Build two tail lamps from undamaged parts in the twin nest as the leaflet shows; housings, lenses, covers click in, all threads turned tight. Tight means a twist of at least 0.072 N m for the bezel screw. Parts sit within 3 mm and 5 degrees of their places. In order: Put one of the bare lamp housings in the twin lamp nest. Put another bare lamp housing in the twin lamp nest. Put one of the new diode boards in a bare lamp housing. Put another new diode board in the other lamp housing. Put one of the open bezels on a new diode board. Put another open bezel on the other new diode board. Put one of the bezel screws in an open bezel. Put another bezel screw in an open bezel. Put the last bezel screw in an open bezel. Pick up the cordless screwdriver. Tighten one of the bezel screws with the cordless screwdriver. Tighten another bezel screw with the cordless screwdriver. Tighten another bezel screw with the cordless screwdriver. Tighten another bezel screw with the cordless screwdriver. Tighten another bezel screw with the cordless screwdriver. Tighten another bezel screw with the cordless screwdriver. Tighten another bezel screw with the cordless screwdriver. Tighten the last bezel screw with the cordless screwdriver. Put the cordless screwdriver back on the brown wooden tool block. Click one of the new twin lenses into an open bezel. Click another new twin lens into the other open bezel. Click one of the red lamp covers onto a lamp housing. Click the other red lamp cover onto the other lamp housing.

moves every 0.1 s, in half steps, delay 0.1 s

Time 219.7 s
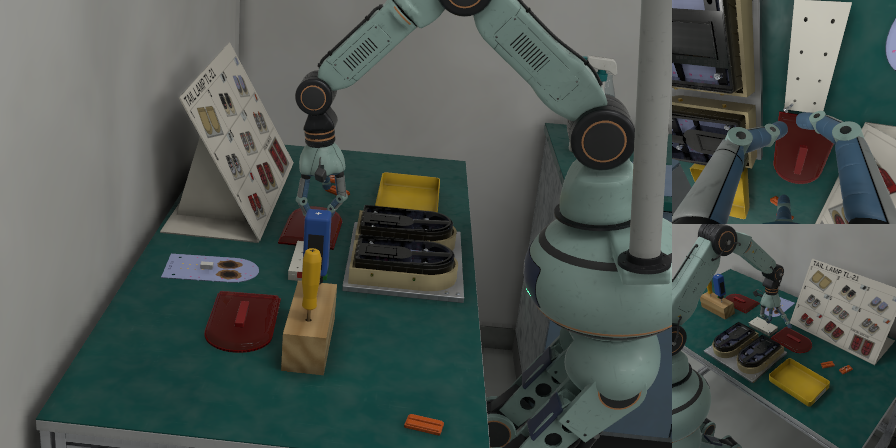C524 R506698704515599498422513561078t500496645i521512647m403556627e561579695

R497500501510560492500
R498500499510558492500
R498500499510560492500
R497500501512560493500
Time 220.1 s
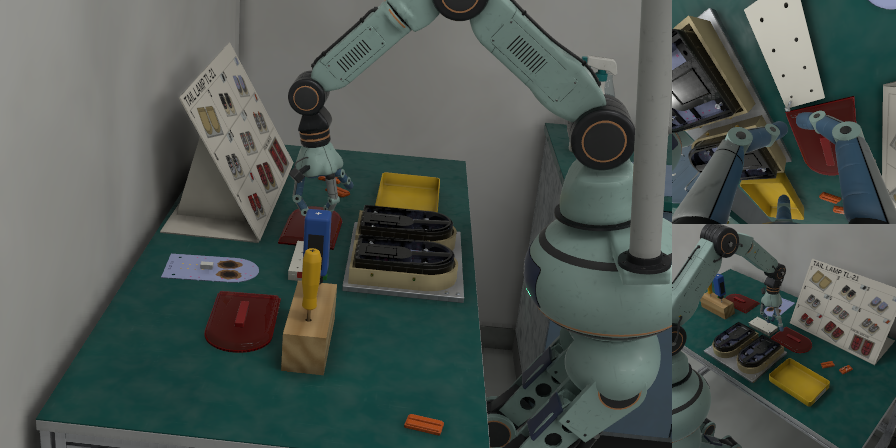C524 R506698704520598498458511590078t500496645i521512647m403556627e559581695

R497500501512558493500
R498500499512556493500
R498498499512548493500
R500500500509538494500
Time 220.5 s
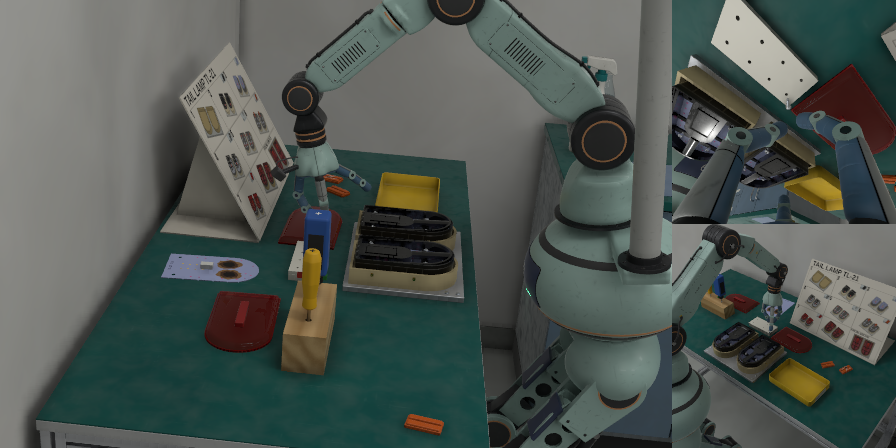C524 R506698704524597497500503600078t500496645i521512647m403556627e558583695

R500500500505526496500
R499500502504516498500
R500500500503508499500
hold
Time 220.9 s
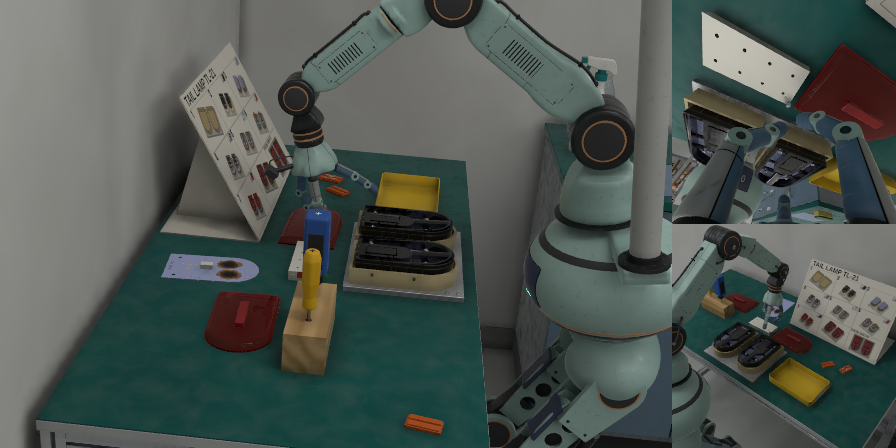C524 R506698704526597497518498598078t500496645i521512647m403556627e557584696

R500500500500500500500
hold
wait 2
R501504498
R503508499
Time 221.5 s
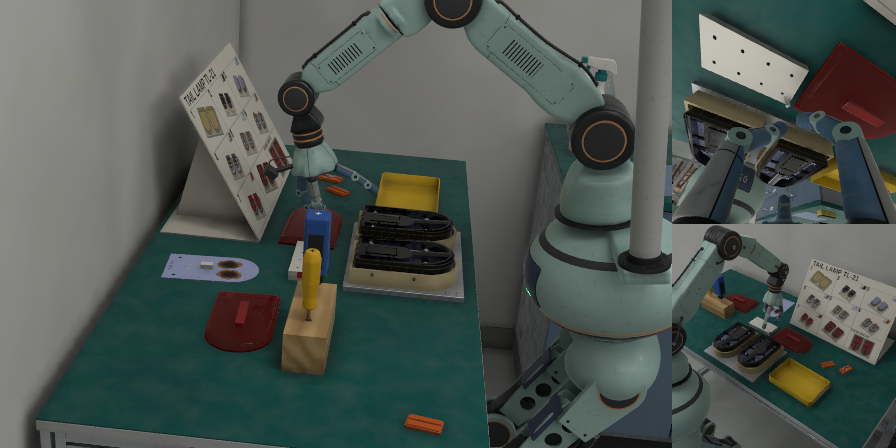C524 R506698704526597497518498598078t500496645i521512647m403556627e557584696

R503512499
R503512499
R503512499
R504514501
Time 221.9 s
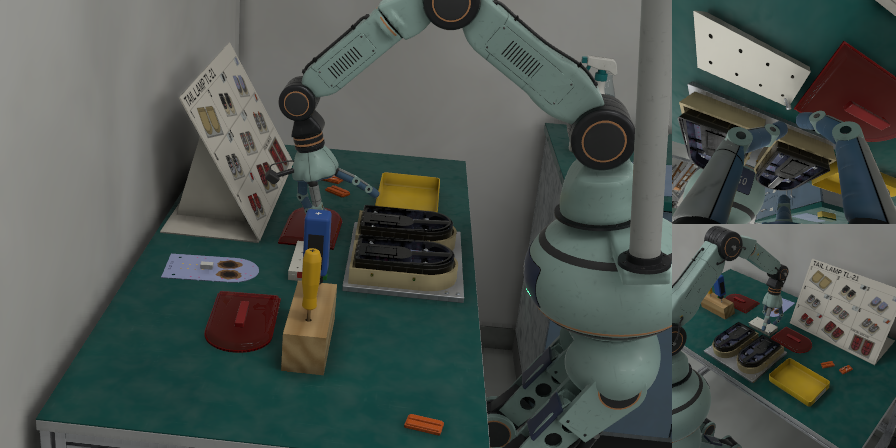C524 R506701704526597497518498598078t500496645i521512647m403556627e556585696

R506520499
R506524499
R506524499
R504520501
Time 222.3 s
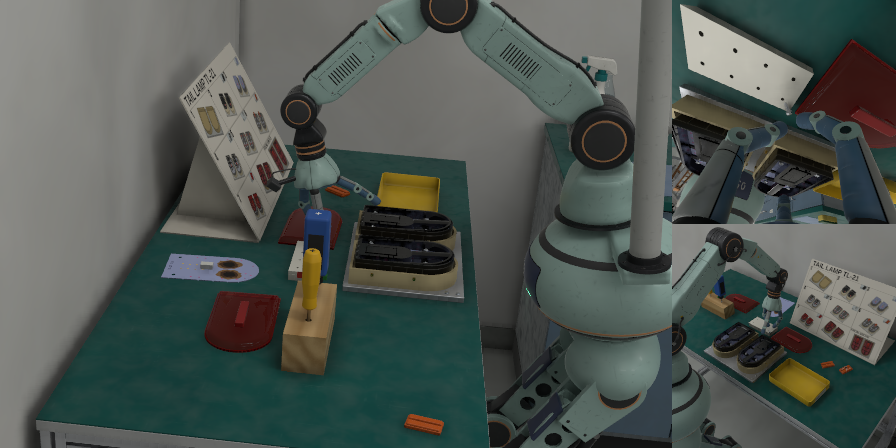C524 R508706704526597497518498598078t500496645i521512647m403556627e555586696

R503512499
hold
hold
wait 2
R502508501t500499500
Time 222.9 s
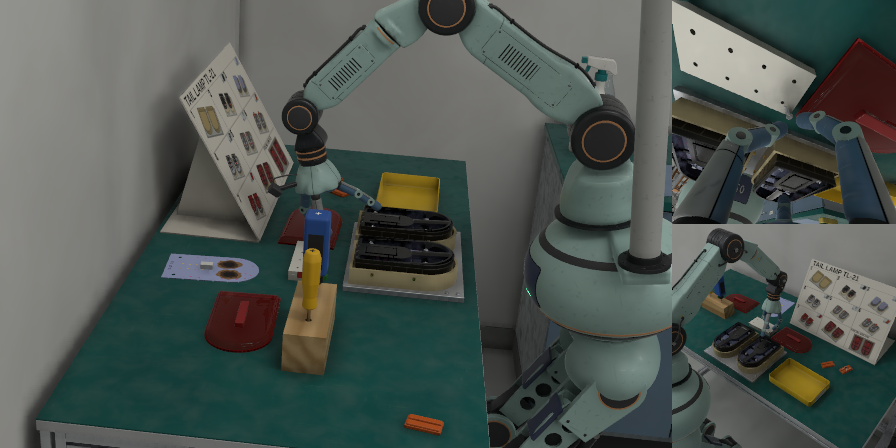C524 R508707704526597497518498598078t500496645i521512647m403556627e555587696

R504516501
R506520499
R506518499
R504516501
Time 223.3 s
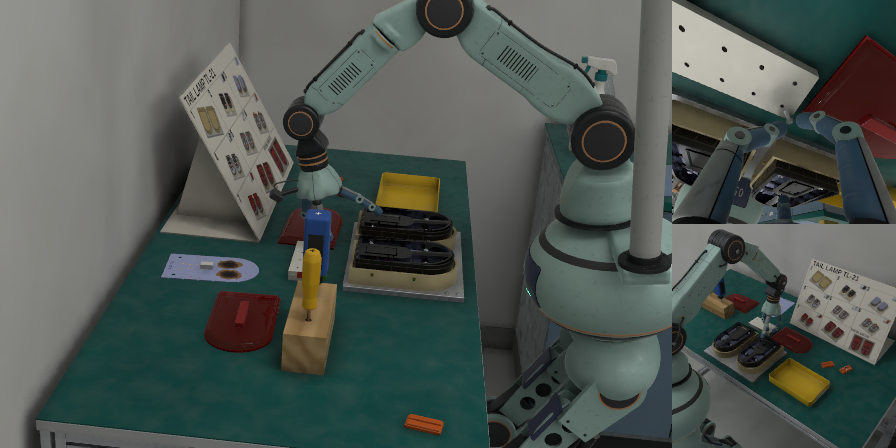C524 R509711704526597497518498598079t500495645i521512647m403556627e554589696

R503512499
hold
hold
hold
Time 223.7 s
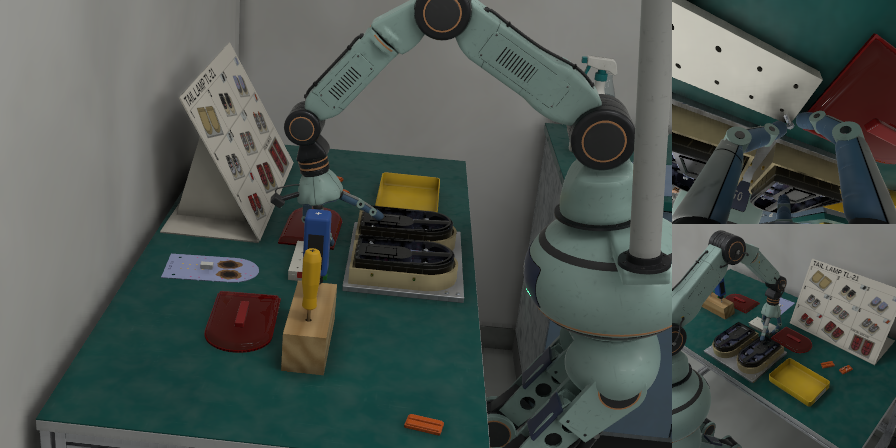C524 R509712704526597497518498598078t500495645i520511647m403556627e553589696

Ri499499500
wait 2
Ri499499500
hold
Ri499500500
Ri499500500
Ri499500500
hold
Ri499499500
hold
Ri499499500
hold
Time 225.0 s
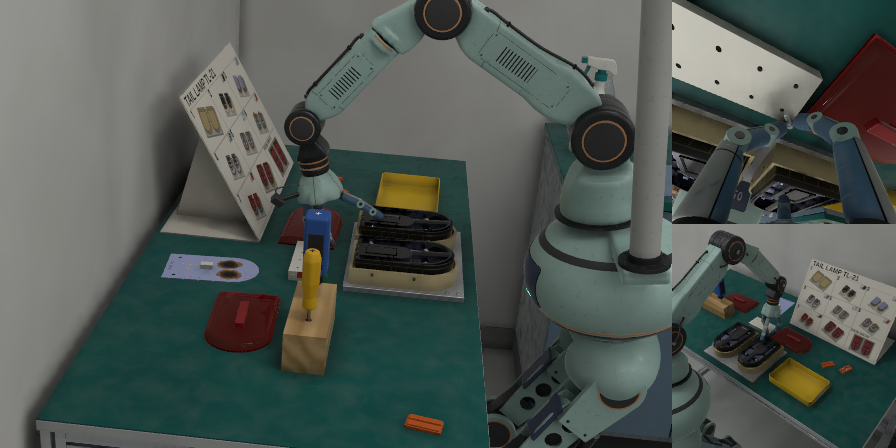C524 R509712704526597497518498598077t500495645i519511647m403556627e553589696

hold
hold
Ri499500500
hold
hold
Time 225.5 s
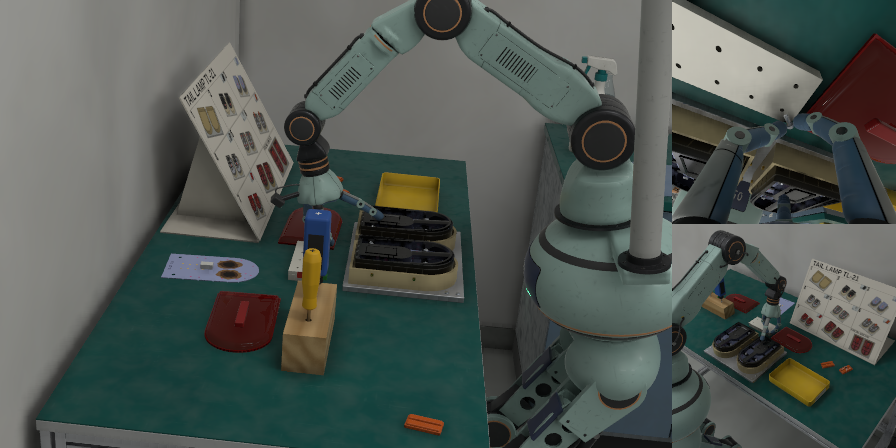C524 R509712704526597497518498598076t500495645i518511647m403556627e553589696

hold
hold
hold
hold
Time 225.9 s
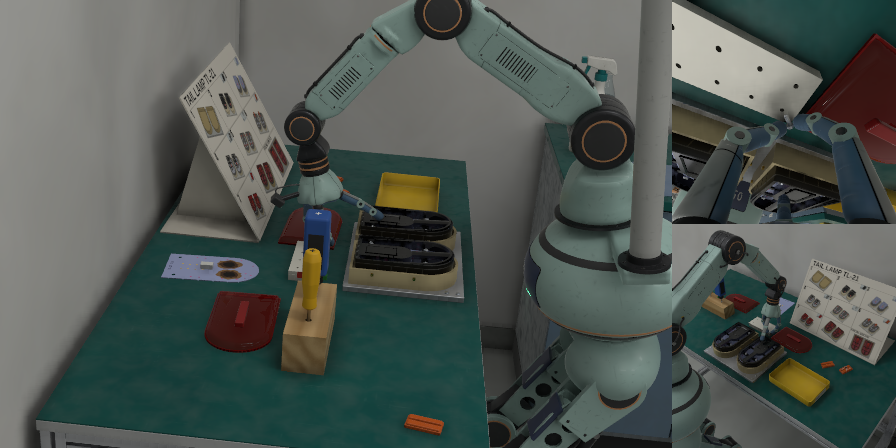C524 R509712704526597497518498598076t500495645i518511647m403556627e553589696

hold
R500498500
R500496500
R500492500i499499500
R500488500
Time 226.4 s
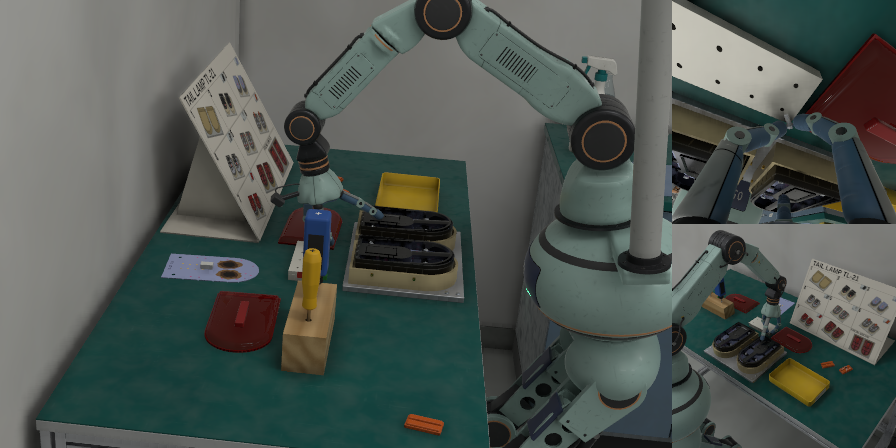C524 R509712704526597497518498598076t500495645i518511647m403556627e554589696

R500486500
R502486501
R502486501
R500488500i499500500
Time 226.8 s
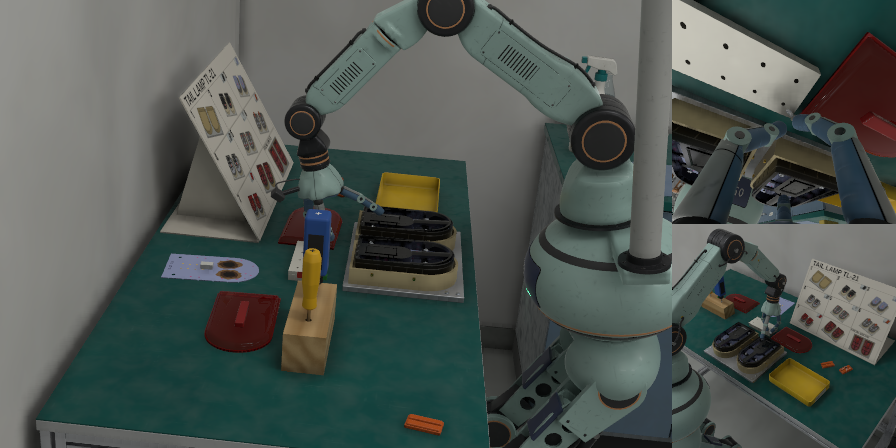C524 R509708704526597497518498598075t500495645i517510647m403556627e555587696

hold
R498496499
R500498500i499499500
hold
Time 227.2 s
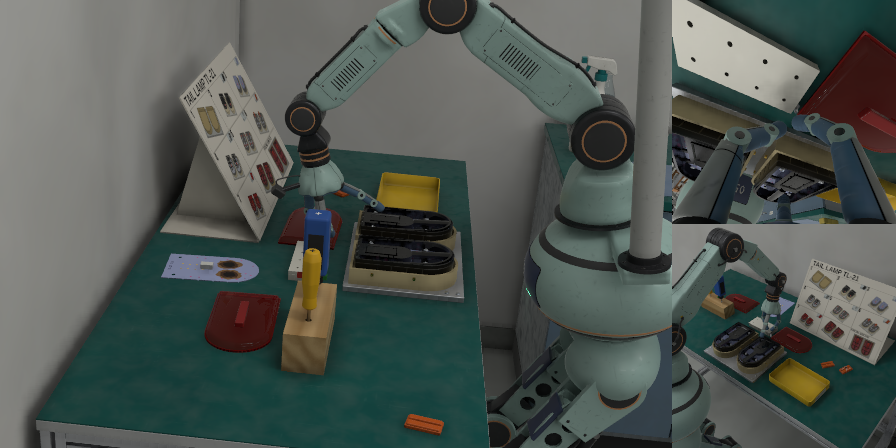C524 R509707704526597497518498598075t500495645i516510647m403556627e555586696

hold
hold
R499490504500498500500t500501500i494497500
R501482513499494502500
R506478535496480507500
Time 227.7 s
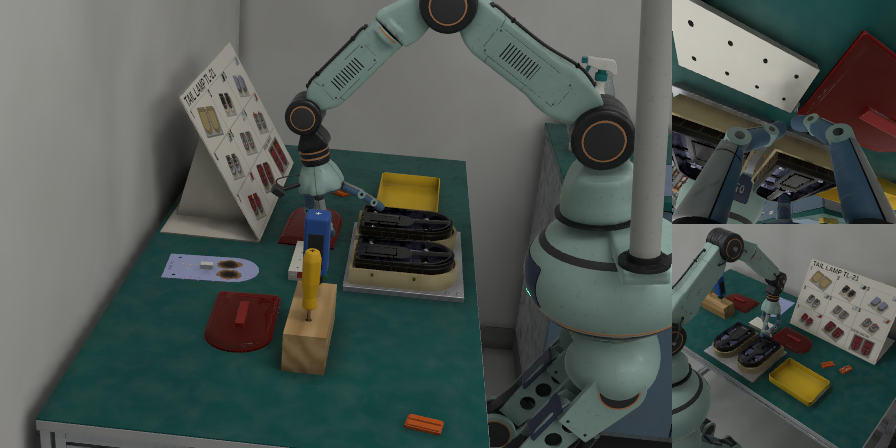C524 R509706704526597497517498599073t500495645i514508647m403556627e556585696

R509478556494466513500
R508480565494456517500
R508486558494452517500
R505488525496448517500
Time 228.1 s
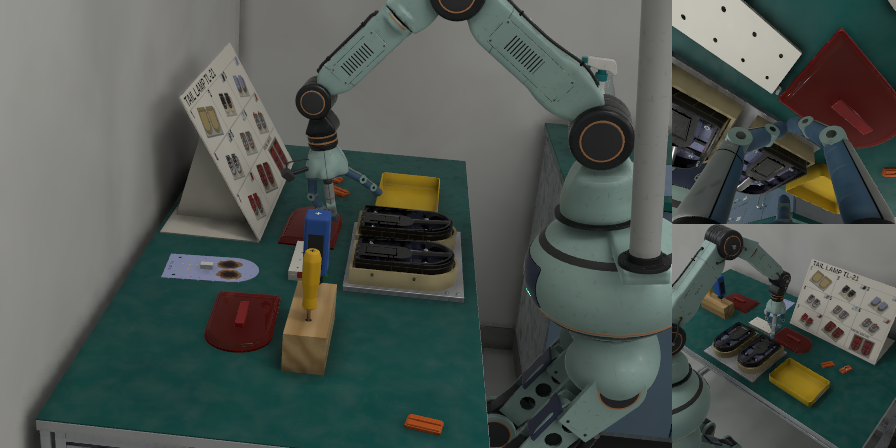C524 R511702716516599498490504599070t500496645i510506647m403556627e562579701

R501490491496446517500
R498502463499446516500
R496518447499452516500
R497536457501468510500
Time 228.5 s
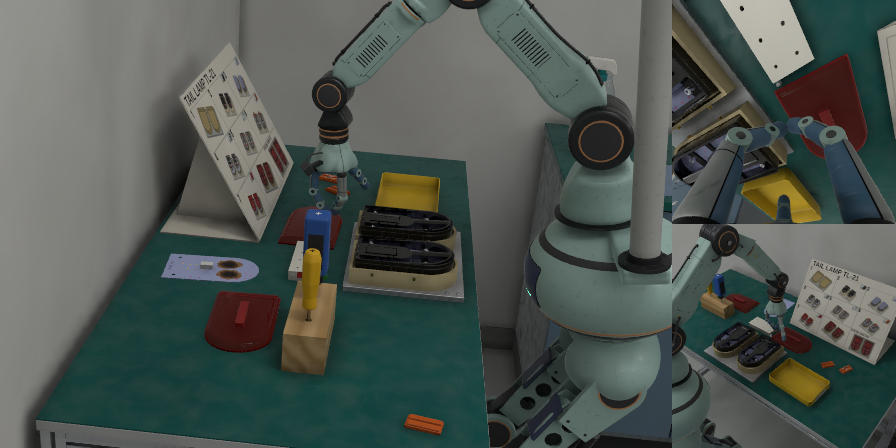C524 R510701713504600500452502587070t500496645i510506647m403556627e565575698

R497548479501484506500
R500542493499492502500
R501524498499498502500
R500510500
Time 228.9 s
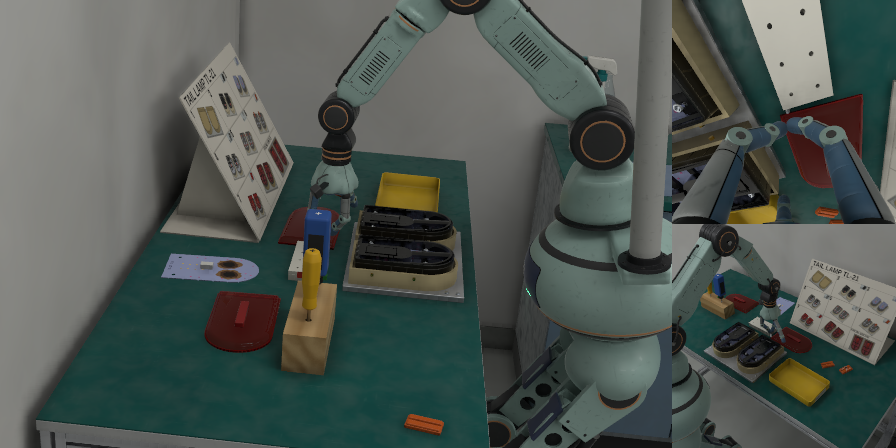C524 R510710708501600500441500581070t500496645i510506647m403556627e562578697

R500504500
hold
hold
R500500500
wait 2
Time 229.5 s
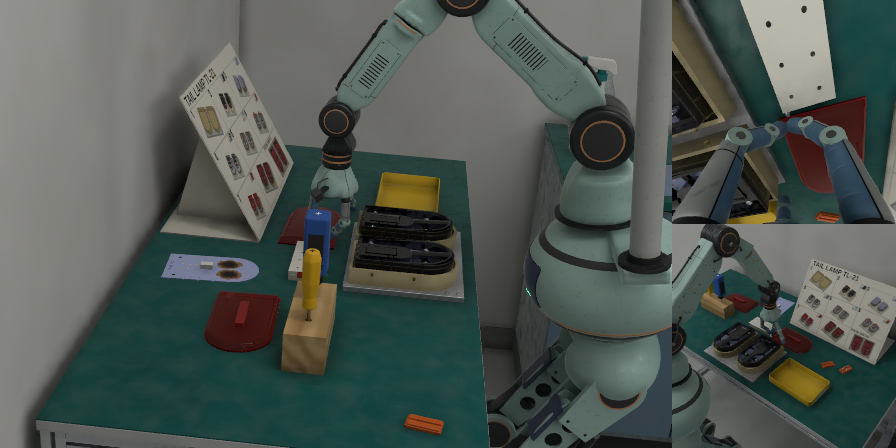C524 R510711708500600500442500581070t500496645i510506647m403556627e562579697

Ri509505500
hold
hold
hold
hold
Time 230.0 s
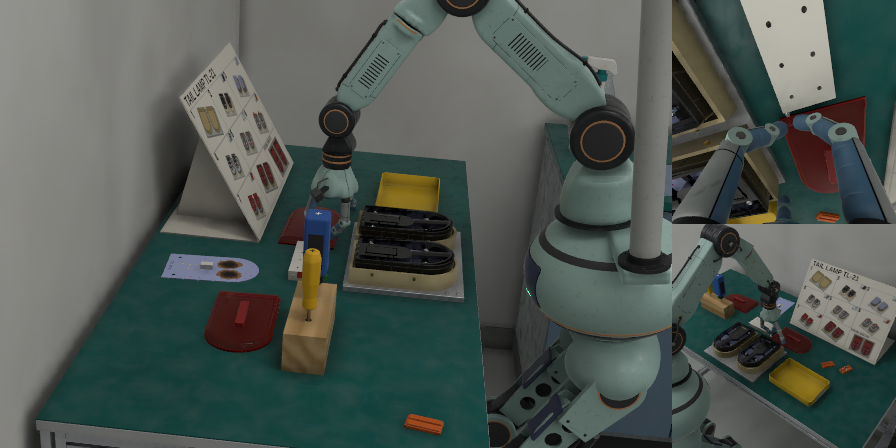C524 R510711708500600500442500581077t500496645i519511647m403556627e562579697

hold
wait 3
R502508501i501500500
R503514499
R503516499
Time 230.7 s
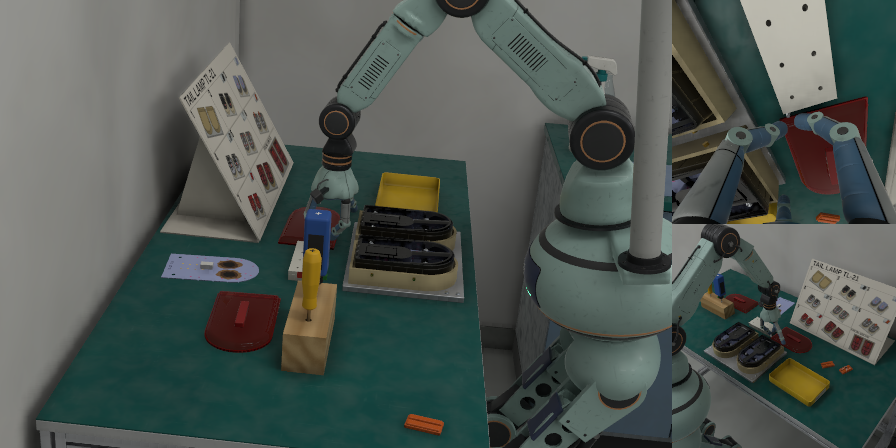C524 R510712708500600500442500581077t500496645i520511647m403556627e561579698

R501514498
R501512498
R499508497
R498504496
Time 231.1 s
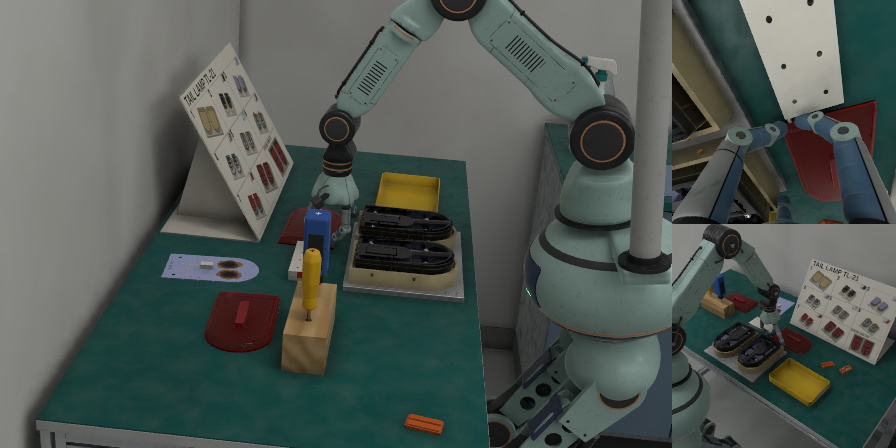C524 R510715708500600500442500581077t500496645i520512647m403556627e560581698

R499500494
R500500493
R500500493i502499500
R499502494i502499500
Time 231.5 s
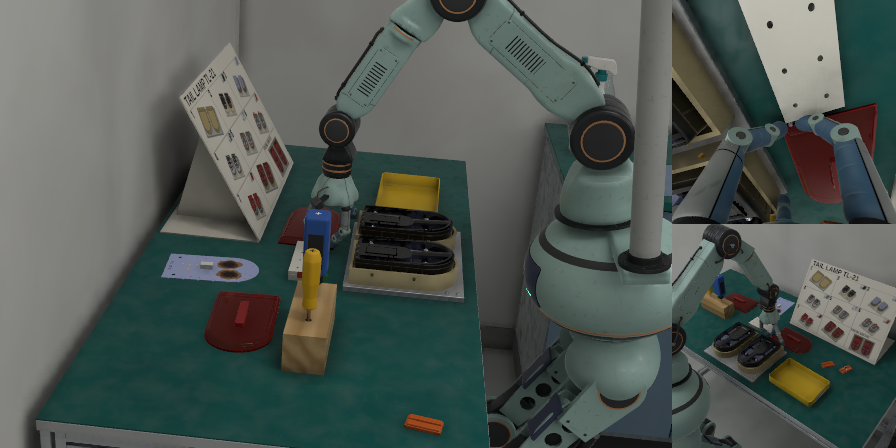C524 R510715707500600500442500581077t500496645i518514647m403556627e560581697

hold
R500504500
hold
R500504500
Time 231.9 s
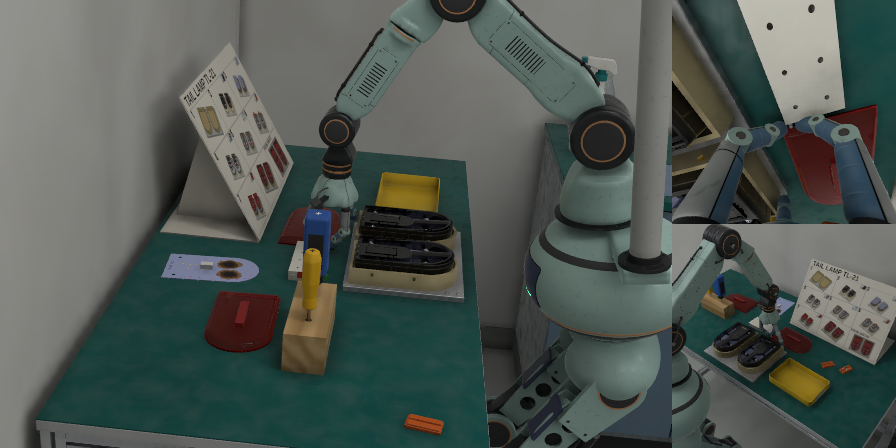C524 R510715707500600500442500581077t500496645i517514646m403556627e559581697

Ri502499500
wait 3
R499502497
Ri502499501
R499500497
R499500497
hold
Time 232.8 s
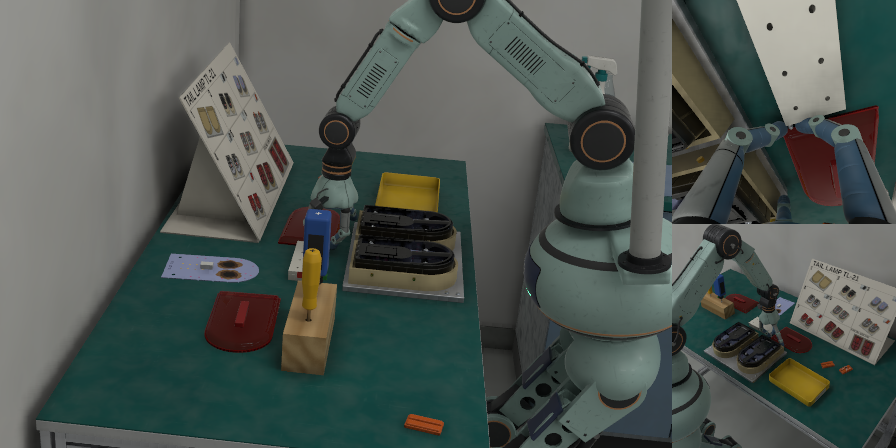C524 R510716707500600500442500581076t500496645i516515646m403556627e559581697

hold
Ri502497500
Ri501498500
hold
hold
hold
hold
Ri501499501
hold
Ri501499500
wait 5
Ri500494501
hold
hold
Ri500494501
Ri500494501
hold
Ri499493500
Ri497492498
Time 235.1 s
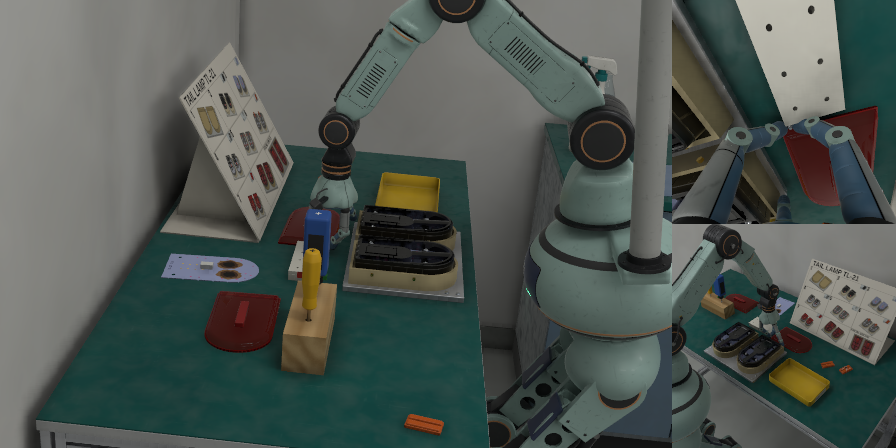C524 R510716707500600500442500581074t500496645i513512648m403556627e559581697

hold
hold
Ri501495499
Rt500499500i503496499
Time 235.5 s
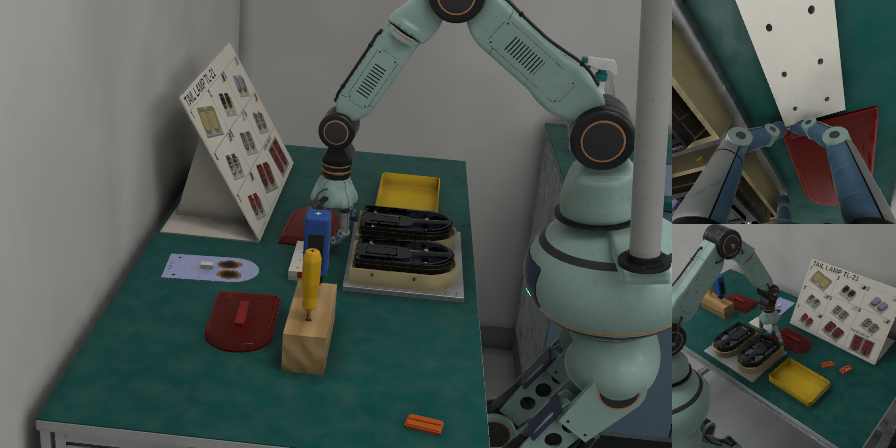C524 R510716707500600500442500581072t500496645i511510647m403556627e559581697

Ri505497500
R500500500t500498501i503498500
R500498500t500499500i502499500
R501496503t500501500
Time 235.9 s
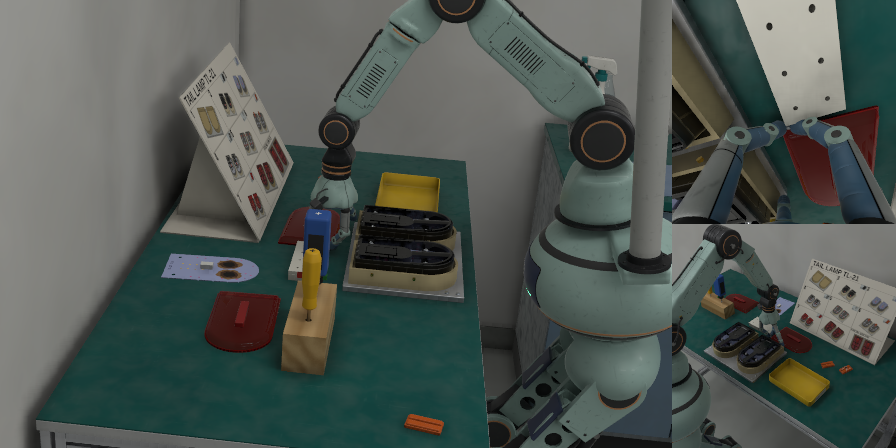C524 R510716707500600500442500581073t500494645i511510646m403556627e559581697

R501492503
R501490503
R501488503
R499488502
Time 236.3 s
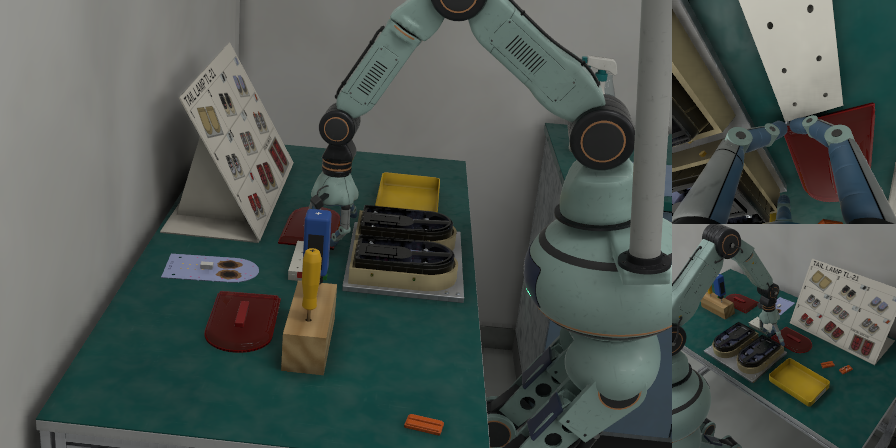C524 R510714707500600500442500581073t500495645i513509646m403556627e560580697

R500486500
R500486500
R500486500
R500490500
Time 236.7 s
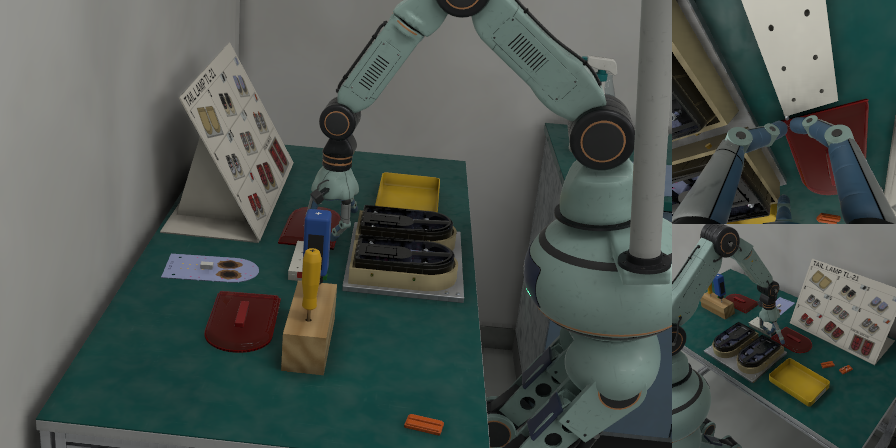C524 R510711708500600500442500581073t500495645i513509646m403556627e562578697

R500494500
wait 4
Ri503499500
hold
hold
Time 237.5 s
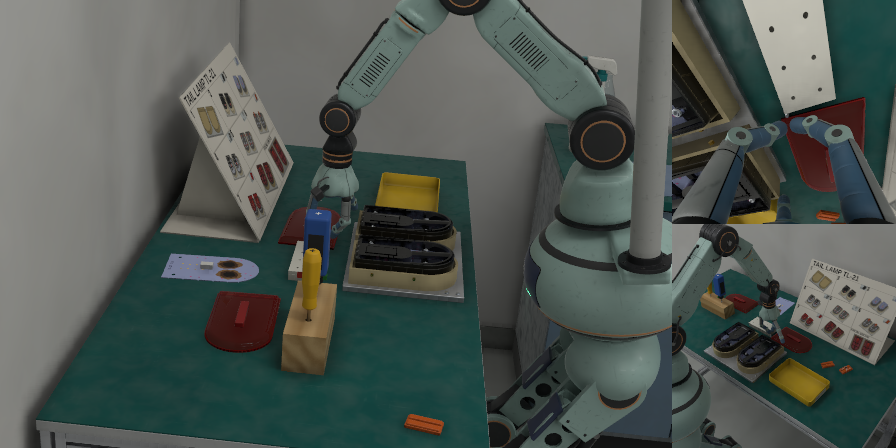C524 R510710708500600500442500581073t500495645i514509646m403556627e562578697

Ri502501500
hold
Ri502502500
hold
Ri502502500
Ri503501501
Ri502501500
hold
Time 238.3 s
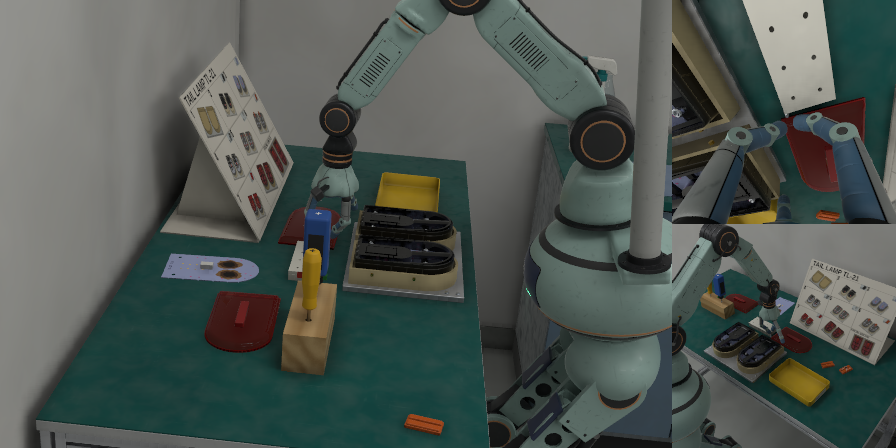C524 R510710708500600500442500581077t500495645i519511647m403556627e562578697

hold
R502506501501500496500
R502514504500500493500
R502516504500500493500
R503516502499500494500
